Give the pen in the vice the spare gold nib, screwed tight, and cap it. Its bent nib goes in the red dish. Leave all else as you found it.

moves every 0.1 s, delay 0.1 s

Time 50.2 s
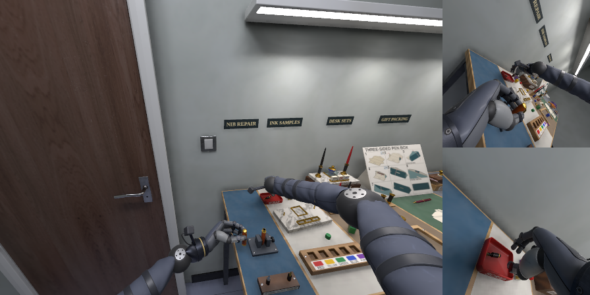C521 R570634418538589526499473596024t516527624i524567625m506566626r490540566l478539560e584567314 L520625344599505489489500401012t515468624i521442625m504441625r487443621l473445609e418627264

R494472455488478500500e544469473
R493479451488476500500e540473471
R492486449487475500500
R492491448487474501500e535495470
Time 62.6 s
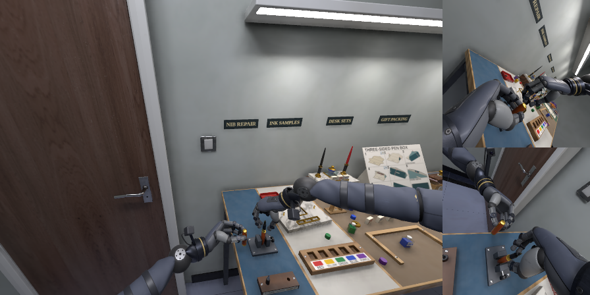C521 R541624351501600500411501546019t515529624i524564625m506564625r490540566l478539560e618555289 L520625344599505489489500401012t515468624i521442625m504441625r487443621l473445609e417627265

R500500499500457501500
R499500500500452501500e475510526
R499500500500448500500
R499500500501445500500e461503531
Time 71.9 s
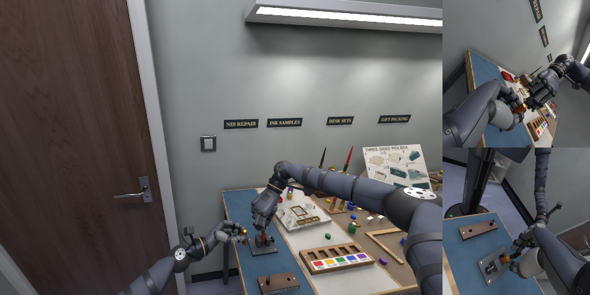C521 R541624351499600500429499429020t515529624i524565625m506565625r490540566l479539559e598562307 L519625344599505489489500401012t515468624i521442625m504441625r488443621l473445609e417627264

R501500500501444499500e460496518
R500500500501444498500
R500499500501451498500
R501500500500472498500e487495503
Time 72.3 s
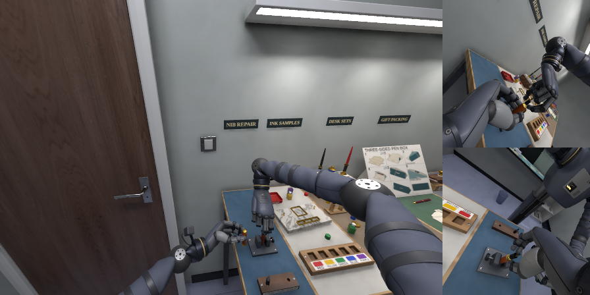C521 R541624351498600500505500400020t515529624i524565625m506565625r490540566l479539559e581562315 L519625344599505489489500401012t515468624i521442625m504441625r488443621l473445609e418627264

hold
R501500501
hold
Rt500505500i500496500m500496500
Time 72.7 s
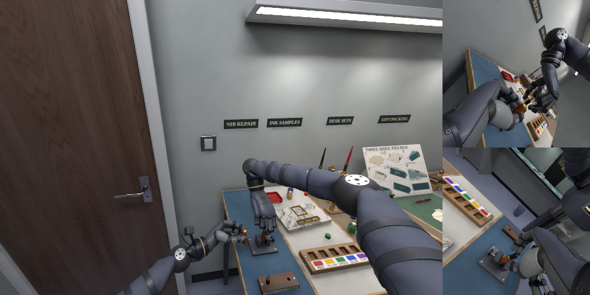C521 R541623351500600499530500405020t515529624i524565625m506565625r490540566l479539559e578560316 L520625344599505489489500401012t515468624i521442625m504441625r488443621l473445609e417627265

hold
Ri500495500m500496500
R500500500500501500500t500504500i500495500m500496500
Rt500504500i500495500m500496500
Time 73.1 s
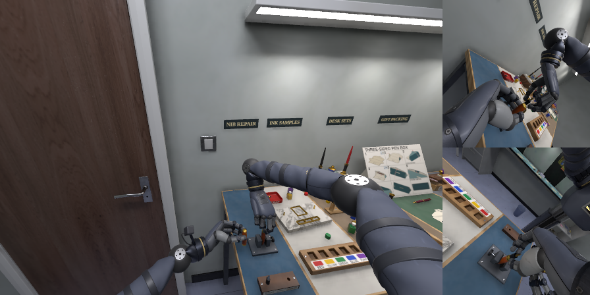C521 R541624351500600500529500404012t515534624i524561625m506561625r490540566l479539559e578560316 L520625344599505489489500401012t515468624i521442625m504441625r488443621l473445609e417627265

R500500500500502500500t500502500i500495500m500496500
R500500500500503500500t500499500i500495500m500496500
R500500499501504500500i500498500m500496500
R500500500501507500500t500503499m500500499
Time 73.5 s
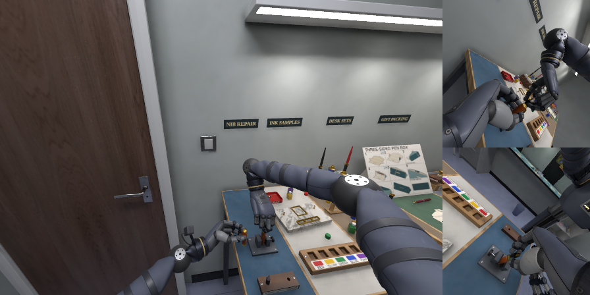C521 R541624351500600499527499404006t515535625i524556626m506557625r490540566l479539559e578560316 L520625344599505489489500401012t515468624i521442625m504441625r488443621l473445609e417627265

R500500500500517500500t501509498i499498499m500499499r500500499l500500499
R500500500500529501500t502514496i498495498m500497498r500500497l500500497
R500500500500542501500m500496498l501500497e523501492
R501500499500551500500i499494497r500500497
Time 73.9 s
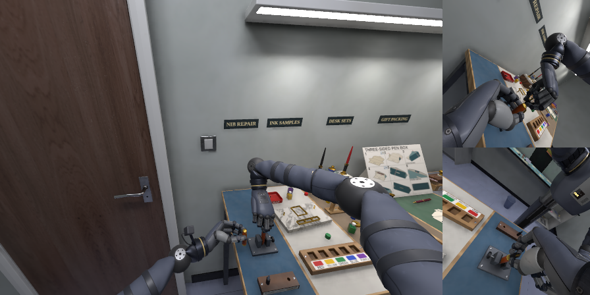C521 R541624351500600500501500400004t515536624i524555626m506556625r490540565l479539558e582562315 L520625344599505489489500401012t515468624i521442625m504441625r488443621l473445609e418627264

R500500499500554500500i499493497m499496498r500500497l501501498
R500500499500555501500t502512496l501500498e544500477
R500500499500556501500r500500497l500500498
R500500499500556500500l500500498e544496468
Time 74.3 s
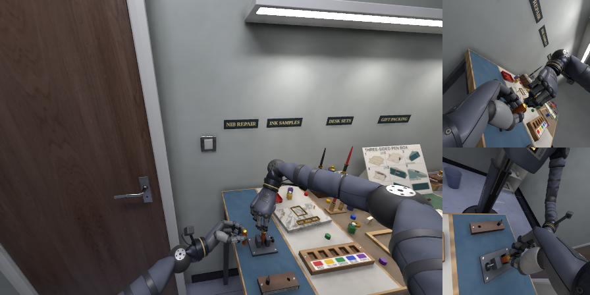C521 R541624351500600500430500429002t515537624i524555625m506555624r490540561l479540555e597562308 L519625344599505489489500401012t515468624i521442625m504441625r488443621l473445609e417627264

R499499499500555500500r500501497l500500498
R499499499501553501500e532490470
R499500500501546501500r500501498l500501498
R499500500501540500500e514484482
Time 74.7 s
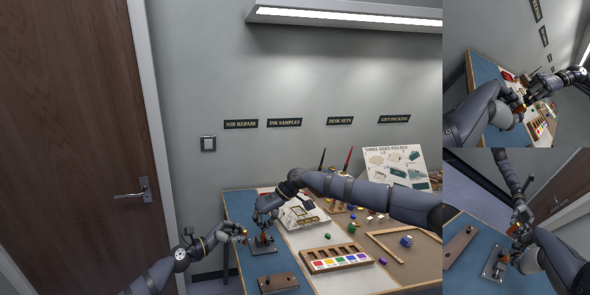C521 R541624351501600500400501503002t515537624i524554625m505555624r490541558l479539553e614560294 L519625344599505489489500401012t515468624i521442625m504441625r488443621l473445609e417627264

R499500501500537500500
R499500501500534500500r500501499l500501499
R499500500500532501500e503492494
R499500500500531500500e503502497
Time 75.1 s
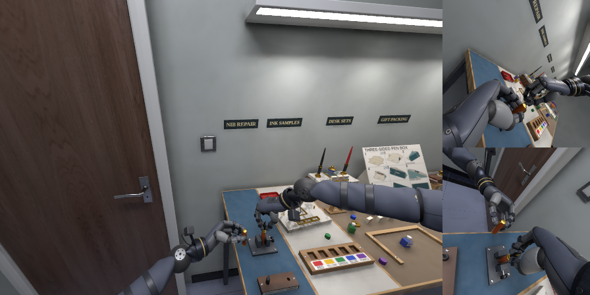C521 R541624351501600500417501556002t515537624i524554625m505555624r490541557l478541551e619553289 L520625344599505489489500401012t515468624i521442625m504441625r488443621l473445609e418627265

R499500501500533500500r499501499l500501500e501511501
R499500501500537500500e497513506
R499500501500539500500
R499500502500543500500
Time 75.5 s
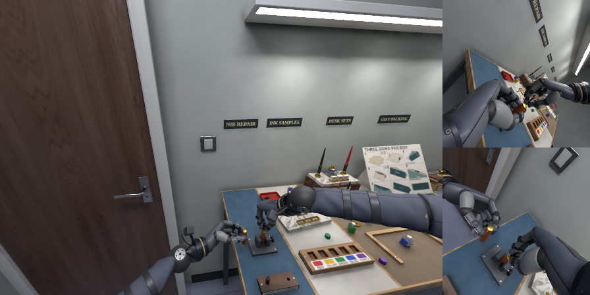C521 R541624351500600500454500589002t514538624i524554625m505555624r490542556l478542551e619556288 L519625344599505489489500401012t515468624i521442625m504441625r488443621l473445609e417627265

R499500502500549499500e473495528
R500500502500554499500 Lt502489497
R500500502500556499500e458495535
R500500502500557499500
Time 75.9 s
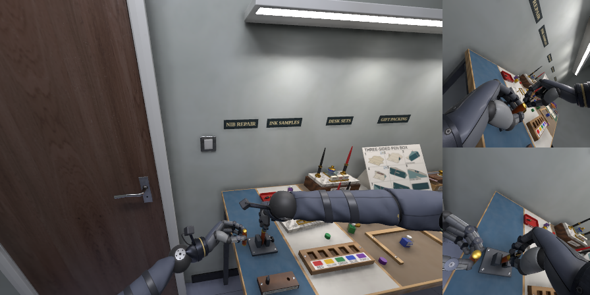C521 R541624351499600500522500598002t515537624i524554625m505555624r489543556l478542551e609555298 L519625344599505489489500401012t515468624i521442625m504441625r488443621l473445609e417627265

R500499502500557499500
R501500502499557499500e458502524
R501500501499556499500e457490519
R501500501499556499500e458484515
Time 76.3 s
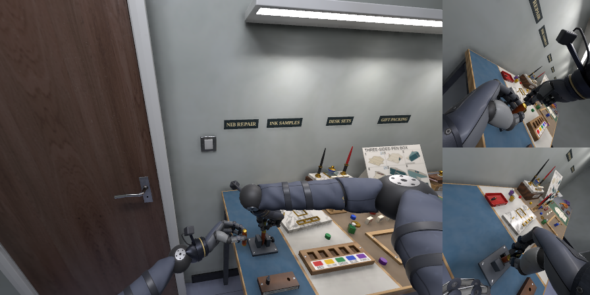C521 R541624351499600501587501549002t514537624i524554625m505555624r489543556l478542551e592556310 L520625344599505489489500401012t516468624i521442625m504441625r488444621l473445609e418627265

R501500500499557499500e462485511
R501499500499543500500e474488506
R501499500499520500500
hold
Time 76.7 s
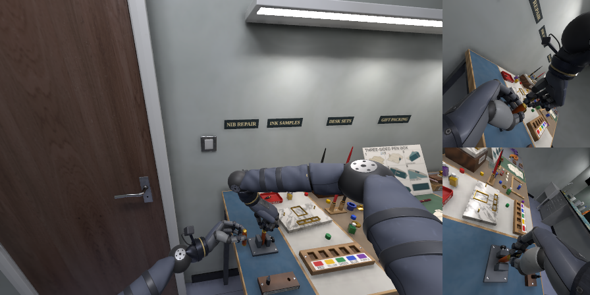C521 R541624351500600501597500476002t514537624i524554625m505555624r489543556l478542551e577549315 L520625344599505489489500401012t516468624i521442625m504441625r488444621l473445609e418627264

hold
R500500500500500500500
hold
hold
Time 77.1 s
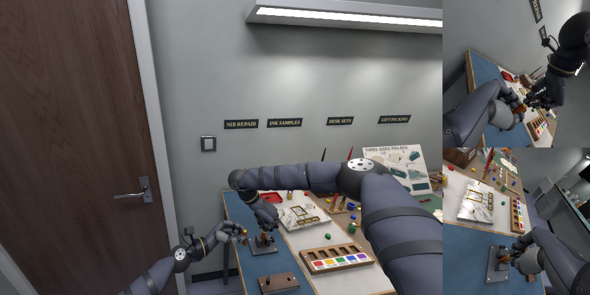C521 R541624351500600501596500472002t514537624i524554625m505555624r489543556l478542551e576549315 L520625344599505489489500401012t516468624i521442625m504441625r488444621l473445609e418627264

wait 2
R501500500t501507498i499497499m500498499 Lt500489497
R501499500498499500500t500501500i500499500m500499500
Rt500499500i500501500m500502500
R501500500499499500500t500498500i500503500m500503500
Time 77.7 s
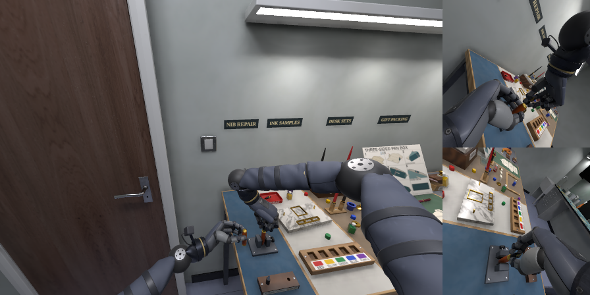C521 R541624351500600501596500473003t514536624i524554625m505555624r489543556l478542551e576549315 L520625344599505489489500401012t515468624i521442625m504441625r488444621l473445609e418627265

R501500499499497500500t500497500i500504500m500504500
R500500499499494500500t501495499i500508500m500507500r500499502l500499501
R499500499499484500500t501494499i500507500r500499504l501498503
R499500500500472500500t501496500m501504501l501498506
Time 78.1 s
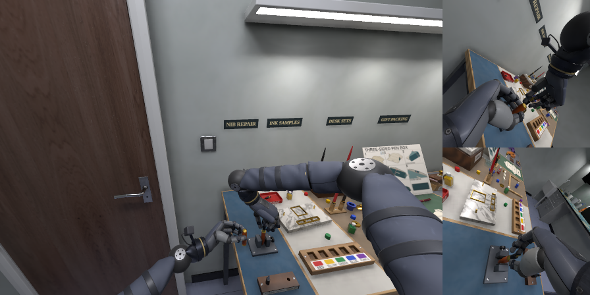C521 R541624351500600500598500480014t514532624i524560625m505561624r490542557l478542551e577549315 L519625344599505489489500401012t515468624i521442625m504441625r488444621l473445609e417627264

R500499500500459500500t501499501r500499506l501499503e516488492
R500499499500450500500i500501501l500500502
R500500499500446500500r500499505l500500502e532489484
R500500499500445500500r500500502
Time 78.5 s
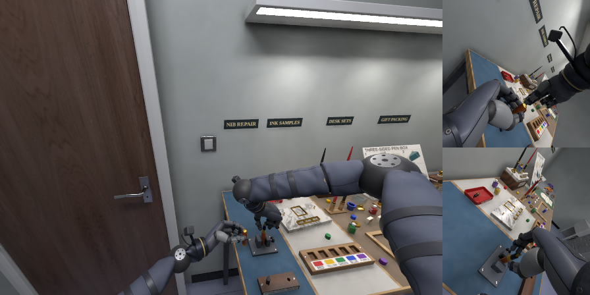C521 R541624351500600500590500543019t515529625i524564626m506564625r490540563l478540556e584545311 L520625344599505489489500401012t515468624i521442625m504441625r488444621l473445609e418627264

R500500500500445500500r500500502e546507477
R500500500500445500500l501500502
R501500500500444500500e551521468
R501500500500445500500
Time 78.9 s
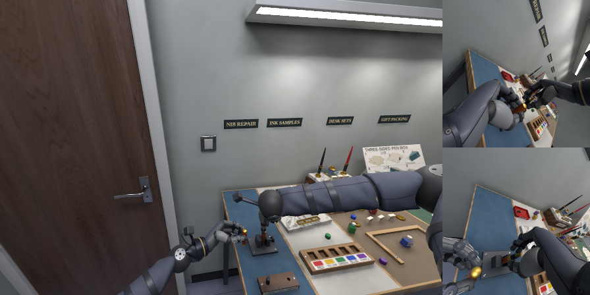C521 R541624351500600499528501596019t515529625i524564626m506564625r490540566l478540558e602546302 L519625344599505489489500401012t515468624i521442625m504441625r488444621l473445609e417627264

R501500500501452500500l500499501
R501500500500458501500e520504479
R500500500499461501500
R500500501500465501500
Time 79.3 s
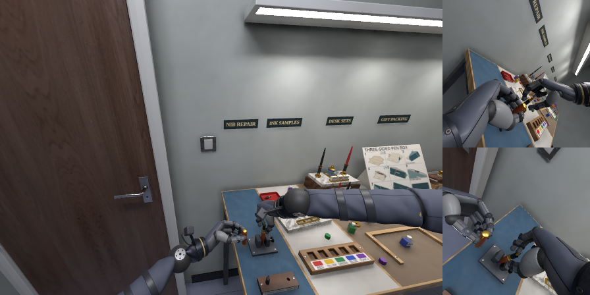C521 R541624351501600499459501591019t515529625i524564626m506564625r490540566l478539560e617551290 L519625344599505489489500401012t515468624i521442625m504441625r488444621l473445609e417627265

R501500501500468500500
R502500501500469500500
R501500501500469500500
R500500500500468500500
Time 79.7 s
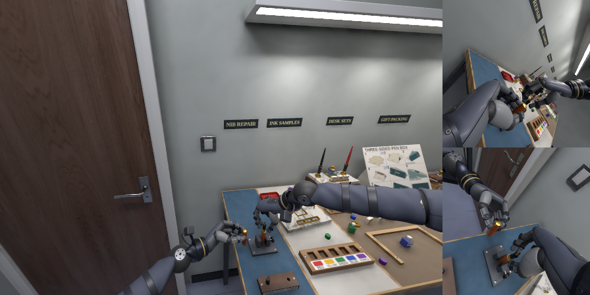C521 R541624351500600500421501562019t515529625i524564626m506564625r490540566l478539560e619552288 L519625344599505489489500401012t515468624i521442625m504441625r488444621l473445609e417627264

R499500500500467500500
R499500500500465500500
R500500499500459500500
R500500499500453501500e478509523
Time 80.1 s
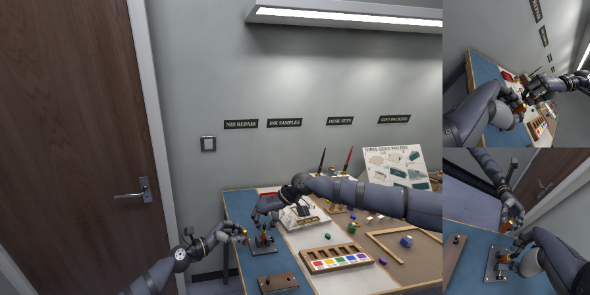C521 R541624351501600500401501515019t515529625i524564626m506564625r490540566l478539560e616558292 L519625344599505489489500401012t515468624i521442625m504441625r488444621l473445609e417627264

R499500500500449501500
R499499501500446500500
R499500500500444499500e456502531
R500500500500444499500
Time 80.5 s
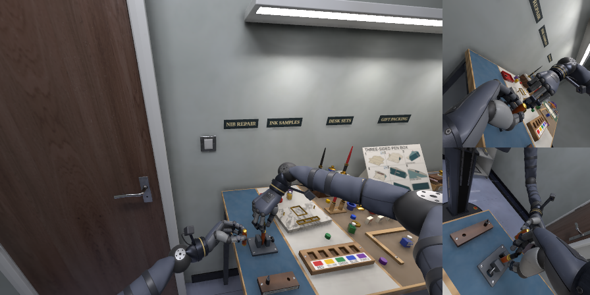C521 R541624351499600500419499442019t515529625i524564626m506564625r490540566l478539560e604562303 L519625344599505489489500401012t515468624i521442625m504441625r488444621l473445609e417627264

R500500500501444499500
R500500500501444499500e458497519
R501500500500444499500
R501499500500446499500e471493510
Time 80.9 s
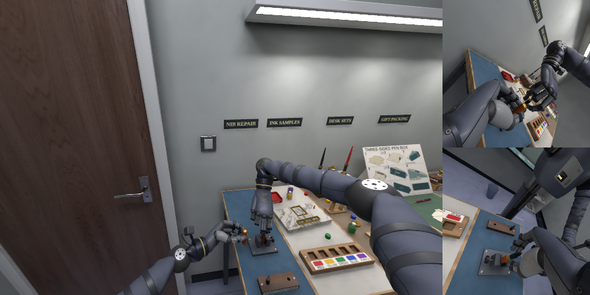C521 R541624351499600500489500401019t515529625i524564626m506564625r490540566l478539560e585561313 L520624344599505489489500401012t515468624i521442625m504441625r488444621l473445609e417626265

R500500500501465499500
R501500501501487498500
R502500500
hold
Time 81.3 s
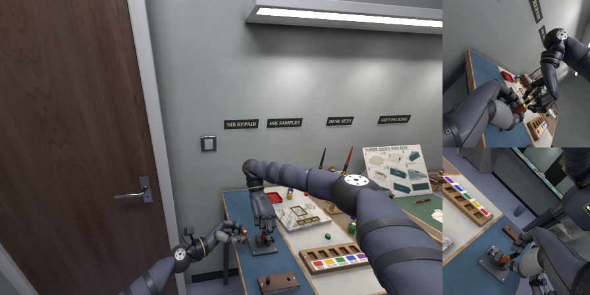C521 R541624351500600500530500405019t515529625i524564626m506564625r490540566l478539560e578560316 L520625344599505489489500401012t515468624i521442625m504441625r488444621l473445609e418627265

Rt500505500i499495500m500497500
Rt500506500i499493500m500495500
Rt500506499i500493499m500495500
R500500500500501500500t500506499i500493499m500495500
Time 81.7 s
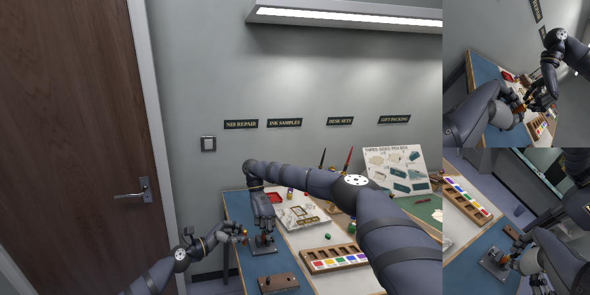C521 R541624351500600500530500405010t515534625i523559626m506560625r490540566l478539560e578560316 L520625344599505489489500401012t515468624i521442625m504441625r488444621l473445609e418627264

Rt500501500i500494500m500495500
R500500500500502500500i500496500m500495500
Rt500501499i500498499m500499499
R500500500500503500500t501509497i499496498m500497498r500500499l501500499
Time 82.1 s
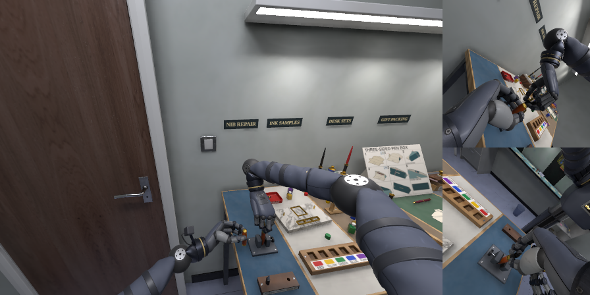C521 R541624351500600500528500404005t515534625i524554626m506556626r490540566l478539560e578560316 L520625344599505489489500401012t515468624i521442625m504441625r488444621l473445609e418627264

R500500500500506500500t502516495i498494497m499495497r500500497l501500497
R500500500500514500500t502520493i497491496m499492496
R500500499500525500500r500500497l501501497
R500500499501538501500r500500497l501501497e521501493
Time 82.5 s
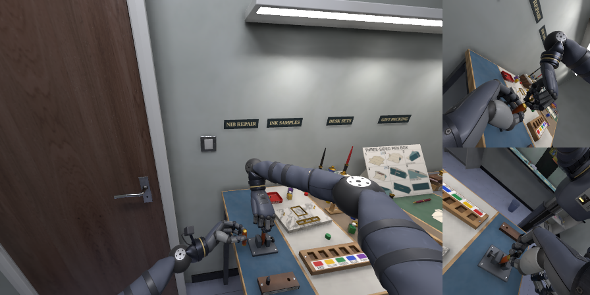C521 R541624351501600500512500401002t515537624i524554625m506555625r490540563l479539557e579561315 L520625344599505489489500401012t515468624i521442625m504441625r488444621l473445609e418627264

R500500499501549501500
R500500499500554500500t502515495i498492497m500495498r500500497l500500498
R500500499500555500500t502512496i499493497m500496498r500501497l500500498e543500478
R499500499500556500500t502514495i499492497m500495498l500500498
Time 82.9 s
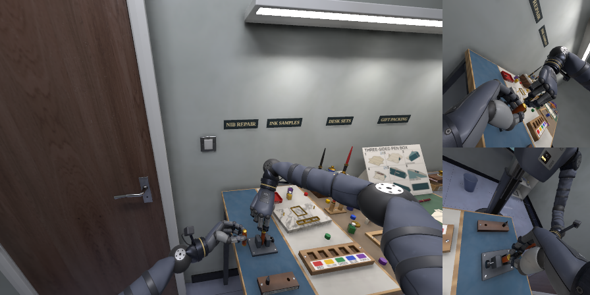C521 R541624351501600500443500418002t515537624i523554625m506555625r490540560l479540554e591563311 L519625344599505489489500401012t515468624i521442625m504441625r488444621l473445609e418627264

R499500499500556501500t502516495i498491497r500501498l500501498e544496470
R499500500500555501500t502518493m500493497r500501498
R499500500500555500500t502515494i498492497m500495497l500501499
R499500500501549500500t502513495i498493497m500495498r500501499l500501499e525486474
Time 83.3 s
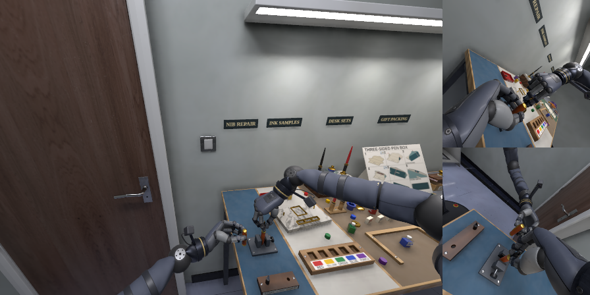C521 R541624351501600500401501488001t515538624i524554626m506555625r490541557l478541552e609560299 L519625344599505489489500401012t515468624i521442625m504441625r488444621l473445609e417627265

R499500500501541500500t502514495i498492497r500501499 Lt499489497
R499500501500538500500t502516494m500494497e510484486
R499500501500535501500t502517494i497491497m500493497r499501499
R499500500500532501500
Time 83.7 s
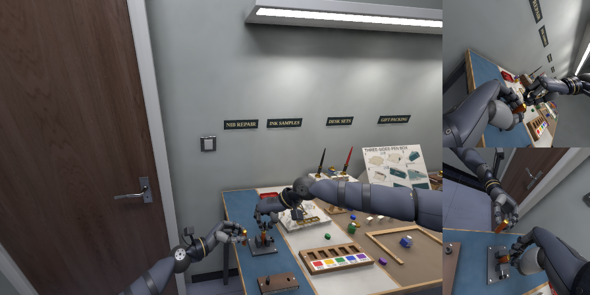C521 R541625351501600500412501548001t515537624i524553625m506555625r490542556l478542551e618555290 L519625344599505489489500401012t514468624i521442625m504441625r488443621l473445609e418627264

R499500500500530500500i497491496e501496497
R499500501500531500500e502506499
R499500501500533500500
R499500501500535500500
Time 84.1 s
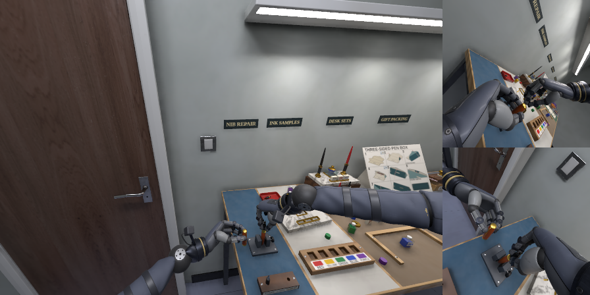C521 R541624351500600500443500582001t514537624i524553625m506555625r489543556l478542551e619553287 L519625344599505489489500401012t514469624i521442625m504441625r488443621l473445609e417627264

R499500501500538499500
R500500502499545499500e478496523
R500500502500551500500
R500500502500555500500e462494533
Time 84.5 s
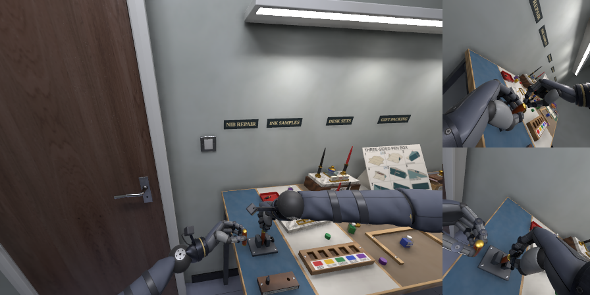C521 R541624351499600500500500600001t513537624i524553625m506555625r489543556l478542551e614553293 L520625344599505489489500401012t514469624i521442625m504441625r488443621l473445609e418627265

R501500502500556499500
R501500502499557499500t507518493i498493497m500491495e455499531 Lt501489497
R501500501499553499500
R501499500499534499500t511517494i499497499m499490495
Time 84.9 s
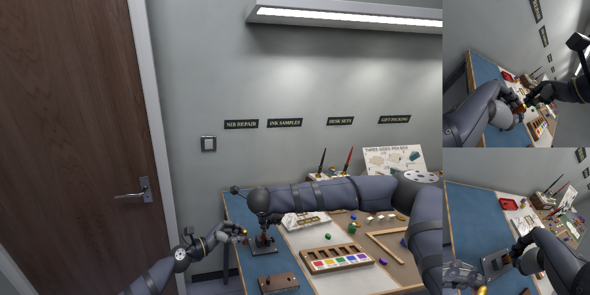C521 R541624351499600500573501568000t508538623i523549624m507557625r489543556l478542551e598552306 L520625344599505489489500401012t514469624i521442625m504441625r488443621l473445609e418627264

hold
R502499499500503499500t514516494m498487494
hold
Rt515516494
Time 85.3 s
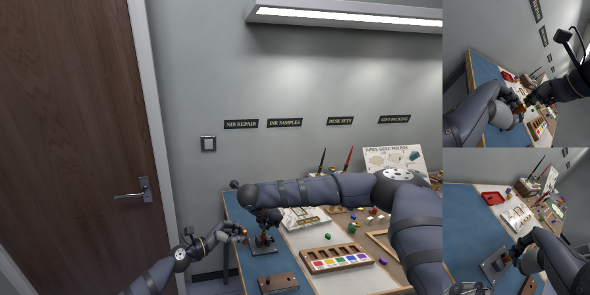C521 R541624351500600501585500553000t508540623i523548624m506557625r489543556l478542551e591553310 L520625344599505489489500401012t515469624i521442625m504441625r488443621l473445609e418627264

R500500500500500500500
hold
R501500500
Rt503515495
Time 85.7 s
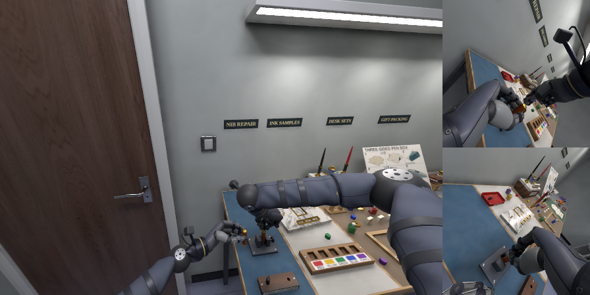C521 R540624351499600501585500553000t518539623i523549624m505557625r489543556l478542551e591553310 L519625344599505489489500401012t515469624i521442625m504441625r488443621l473445609e417627265

R500500500500500500500
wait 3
Rt502514495
Rt501506497i500499499m500494497
Rt500499500i500501500m499500500
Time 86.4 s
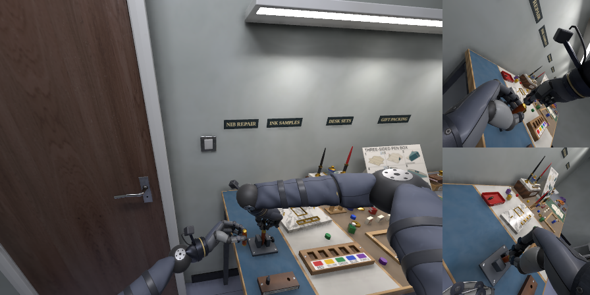C521 R540624351500600501585500553000t517539624i523549624m505558626r489543556l478542551e591553310 L520625344599505489489500401012t515469624i521442625m504441625r488443621l473445609e418627264

Rt500498500i500503500m500502500
Rt500497500i500504500m500503500
Rt501497500i500505501m500504500
Rt500491500i501514501m501508499r500499502l500499502
Rt499489501i501519501m501511500r500499504l500499503
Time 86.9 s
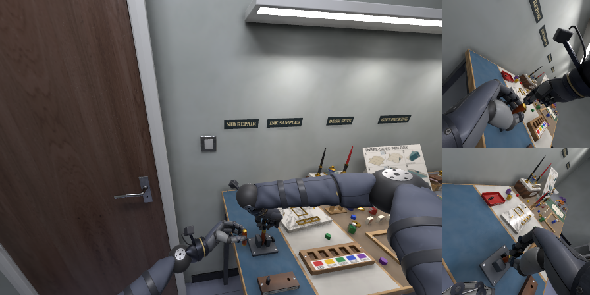C521 R540624351500600501585500553005t517536624i523553624m505561626r489543556l478542551e591553310 L520625344599505489489500401012t515469624i521442625m504441625r488443621l473445609e418627264

Rm501506500r501497505l501498506
Rt499495500i500507500m501502500r500499506l501499504
Ri500500501r500500504l500500503 Lt502489497
Rt499498500r500500504l500500502
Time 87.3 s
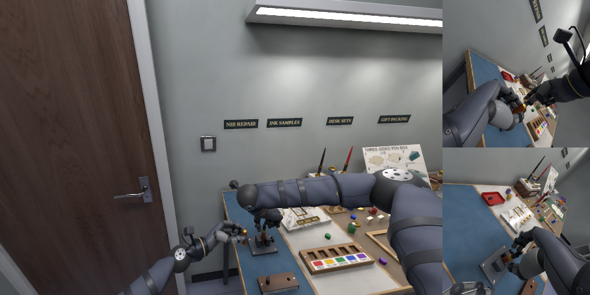C521 R540625351500600501585500553029t516526624i524571625m506570625r490540561l478540556e591553310 L520625344599505489489500401012t515469624i521442625m504441625r488443621l473445609e418627264

Ri500499500r500500502
R501490500499501500500r500500502l501500501 L501490500500501500500
R502476500r500500501l501500501 L503476501
R504463500499499500500 L505462502500501501500
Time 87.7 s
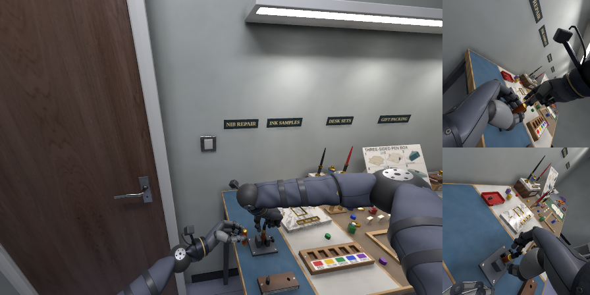C521 R540623351500600500585500552030t515524624i524569625m506569625r490541565l478540558e591552310 L520623344599505489489500401012t515469624i521442625m504441625r488444621l473445609e417626265

R507455499500496499500e510477489 L506453502501502501500
R517459498500489499500l500499501 L514454506501504501500
R532471497500479500500 L527463511501507501500
R545484497500472501500 L537477516502510502500
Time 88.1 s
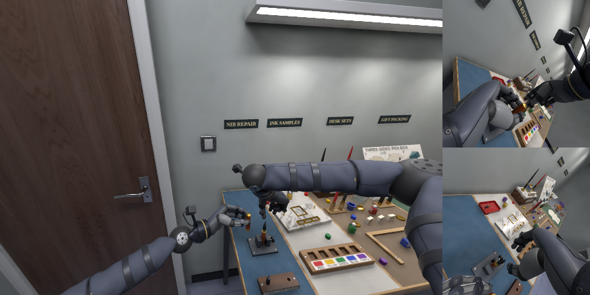C521 R545606351500600500581500559030t515524624i524569625m506569625r490540566l479539559e597544305 L523605346599506486486501401012t515469624i521442625m504441625r488444621l473445609e412609278

R552495497500468500500 L541492517502511502500e553505515
R552500496500467500500 L533504513501508501500e545506509
R549500495500467500500 L517510507501504499500e529508501
R548500495500467499500 L504510502501502499500
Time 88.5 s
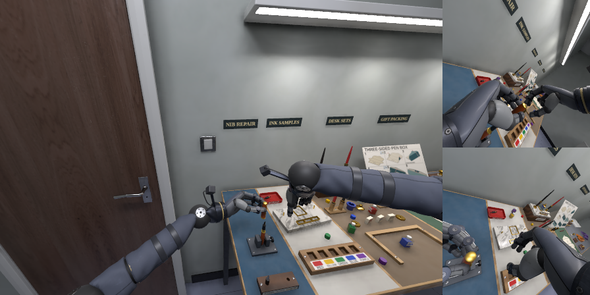C521 R564602350499600500547500588030t515524624i524569625m506569625r490540566l478539560e621550283 L538600352595509472471502404012t515469624i521442625m504441625r488444621l473445609e430610284

R549500495500466499500
R550500496500466500500 L500501500
R551501496500467500500
R546501497501470500500
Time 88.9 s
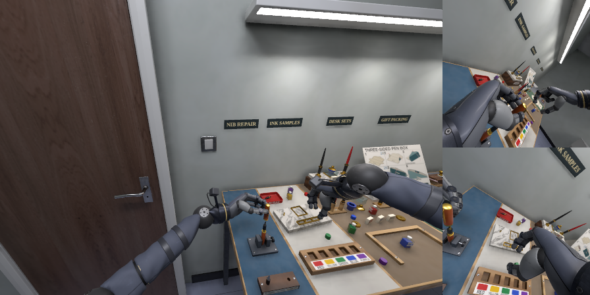C521 R586602348500600499498501600030t515524624i524569625m506569625r490540566l478539560e635563260 L540603352595508470469504405012t515469624i521442625m504441625r488444621l473445609e435611284

R536500497501475499500
R522499498500484499500 L498500500
R509499499500493499500
hold
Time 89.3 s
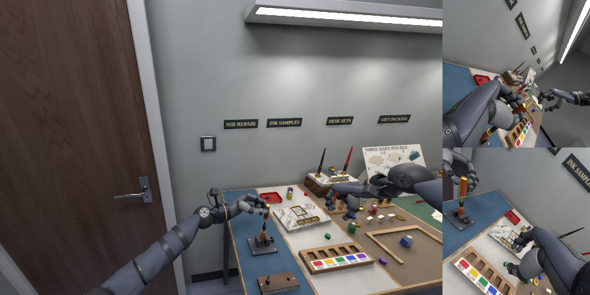C521 R602602347499600500463500593030t515524624i524569625m506569625r490540566l478539560e637568251 L540603352595508470470504405012t515469624i521442625m504441625r488444621l473445609e434611284

hold
L500501500
R499500500 L499509500
L499519500501500499500t500489497
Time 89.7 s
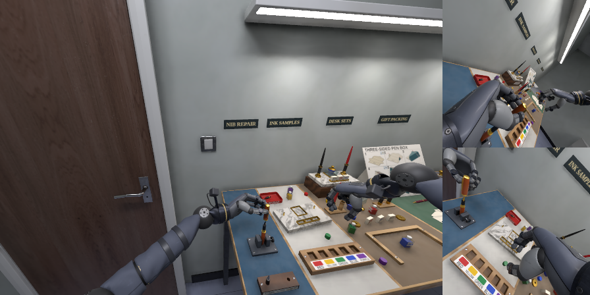C521 R603602347500600500462500593030t515524624i524569625m506569625r490540566l478539560e637568251 L540604353595508470470504405012t515469624i521442625m504441625r488444621l473445609e435612284

L499524500
L500524500500500499500
L500521500
L500518500e504505496
